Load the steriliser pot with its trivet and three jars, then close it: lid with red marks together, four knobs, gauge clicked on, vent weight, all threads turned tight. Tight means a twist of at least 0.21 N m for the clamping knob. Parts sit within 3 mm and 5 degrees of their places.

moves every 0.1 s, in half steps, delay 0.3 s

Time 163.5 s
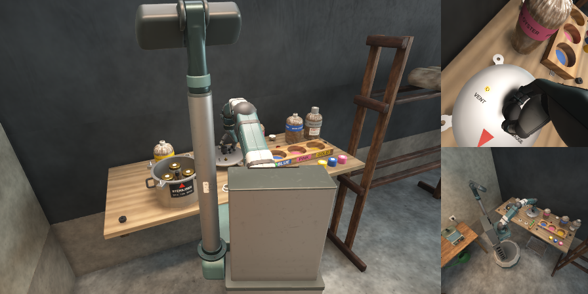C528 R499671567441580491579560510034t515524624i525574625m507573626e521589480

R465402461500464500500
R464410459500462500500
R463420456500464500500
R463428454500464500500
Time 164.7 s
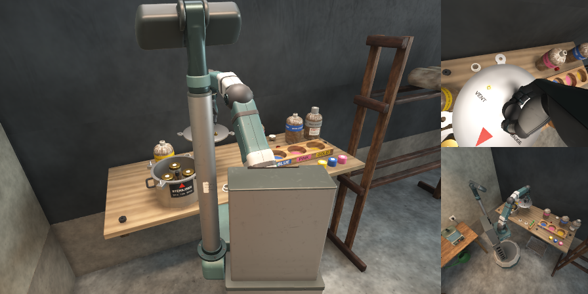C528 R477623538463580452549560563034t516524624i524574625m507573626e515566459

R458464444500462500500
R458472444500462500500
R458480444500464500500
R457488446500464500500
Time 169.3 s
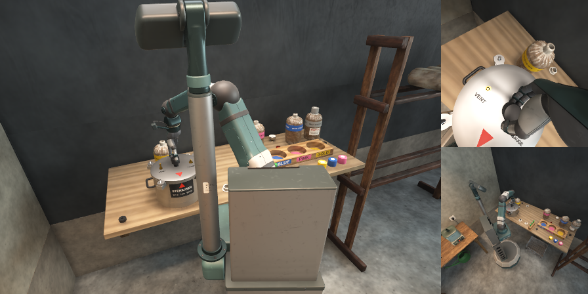C528 R444646494522580444471560574034t516522624i524571625m506571625e501559441

Rt500498500i500502500m500502500
Rt500496500i500504500m500504500
Rt500496500i500504500m500505500
Rm500503500
R500498500t500497500i500501500m500501500
R497494503
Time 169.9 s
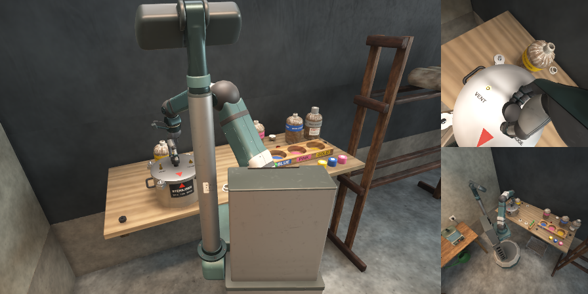C528 R444646494522580444471561574041t516519624i524575625m506575625e502559441

R496488507
R496480513
R495474517500502500500m500501500
R494476515
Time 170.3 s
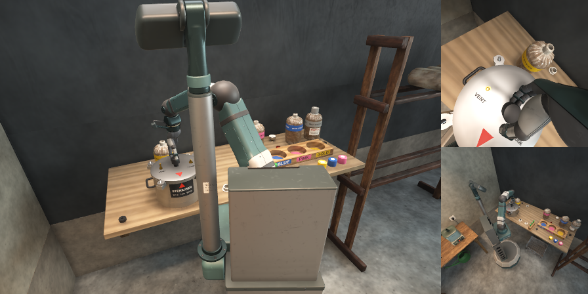C528 R444645494522580444471561574046t516516624i524577625m506577625e501559441

R495484511
hold
hold
hold
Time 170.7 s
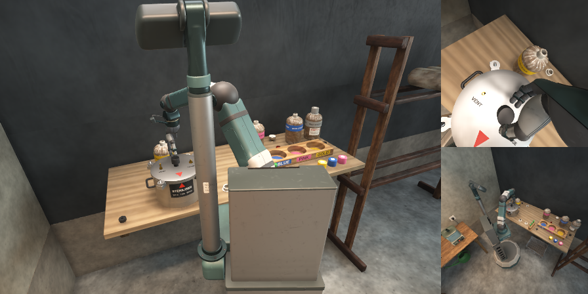C528 R443641497522580444471560574047t516516624i524577625m506578625e501560442

hold
hold
R500500500
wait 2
R500500500i499502501m500499500
Rt500494501i498509502m499490497
Rt499484501i495518501m499472478
Rt500476499i495522498m499471463
R500500500t500478498i494518497m499480459
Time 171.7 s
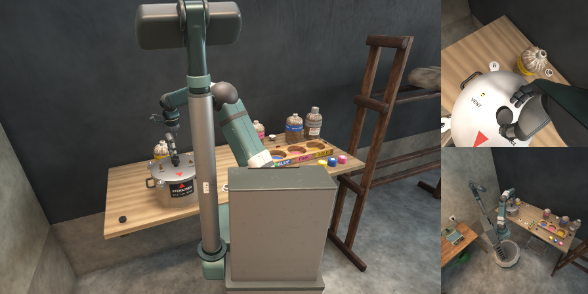C528 R443640498522580444471561574047t516516624i524579626m506577625e501561443

Rm501492472
Ri497504499m501497489
Rm501499495
hold
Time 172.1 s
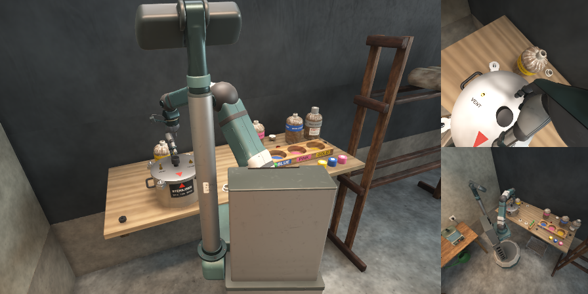C528 R442640498522580444471561574069t515490624i517604624m505545583e500561443

R495498496502498501500t500516501i500489501
R488496492503494503500i500488501m500500499
R473494480507488506500t500514501i500487501
R455490467511480512500t500512500i500488500
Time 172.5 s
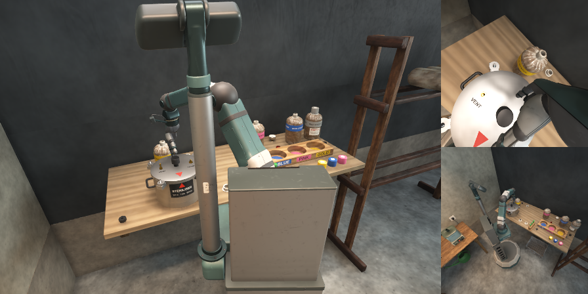C528 R442640498522580444471560574071t515488623i515604624m506543575e500561443

R438488453517472515500t500514500i500488500
R427488442521468521500i500489500
R420494431523464523500t500503500i500497500
R419502427521462523500t501512498i501488498m500500498
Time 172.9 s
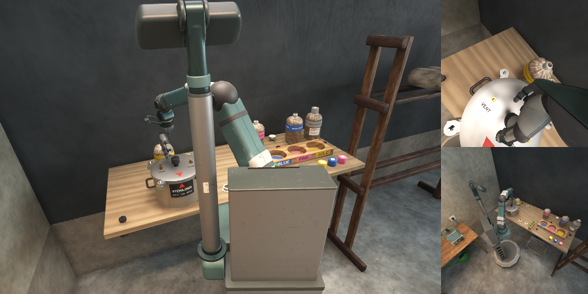C528 R435639493523585452459553574042t515508625i516586626m506543574e500559439

R421514426519464520500t500501500i500496500m500500499
R426524425519466520500t501513498i501485498m500500498
R430534424517466519500t499496501i499503501m500500501
R434544425515468519500
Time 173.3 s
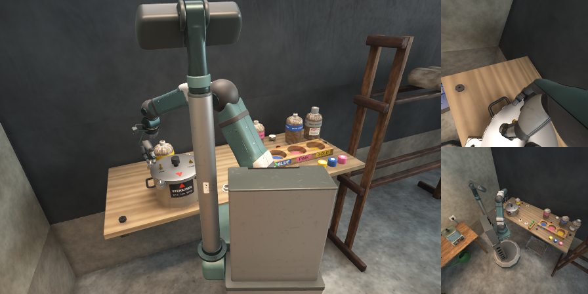C528 R418639479520594472433534566024t516520624i516574625m506543573e500556430

R437558428514472516500
R442566432512474516500
R449572438513476514500
R454580441511478513500
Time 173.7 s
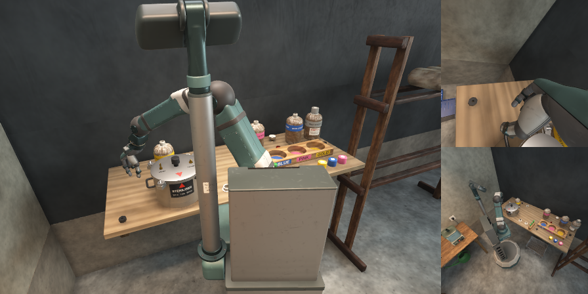C528 R403647464511599488415516550025t515519625i515575626m506543574e497556425

R462580452507482510500
R472574465506488508500
R486560477503492505500
R495540488
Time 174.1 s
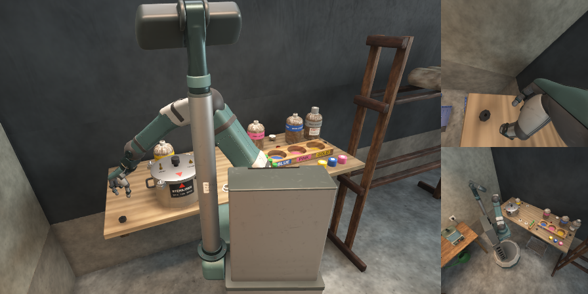C528 R392663452503600498406504535028t515517625i515576626m506543574e489560423

R499522496
R501510498
hold
R500500500
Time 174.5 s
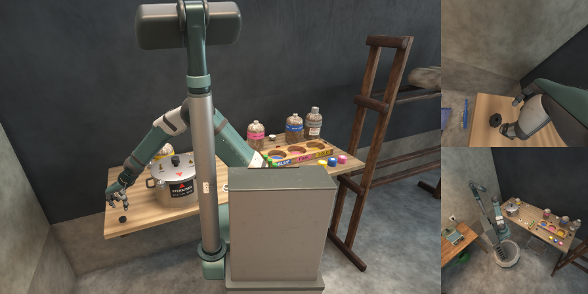C528 R389674449501600500405500530028t515517625i515576626m506543574e482565423

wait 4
R500508500
R500520500
R500536500
R500546500499500502500t500502500i500498500
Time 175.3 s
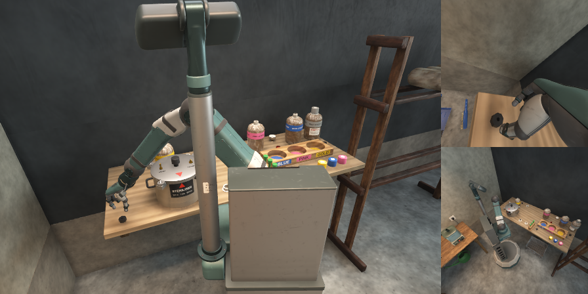C528 R389675448500600500405500530028t515517625i515576626m506543574e481565423

R500546500t500507499i500494499m500500499
R501542498t500502500i500499500m500501500
R502532499t500501500i500499500m500500501
R502522501i500501500m500500501
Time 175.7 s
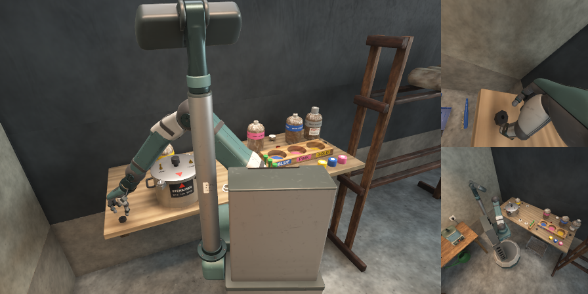C528 R389682448500600500405500530027t515517625i515576626m506543574e478568424

R502512501
hold
hold
Rt500505500i500496500
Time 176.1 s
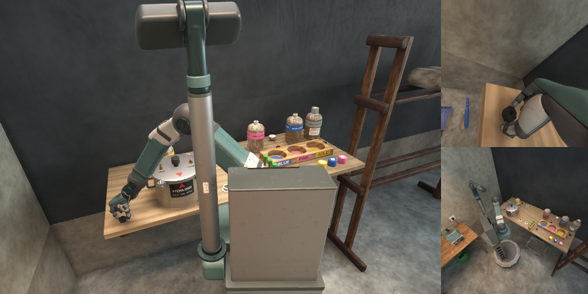C528 R389690448500600500405500530023t515520624i515573625m506543574e474572425

hold
Rt500505500i500496500
Rt500505500i500495500
Rt500505500
Rt500503499i500497499m500500499
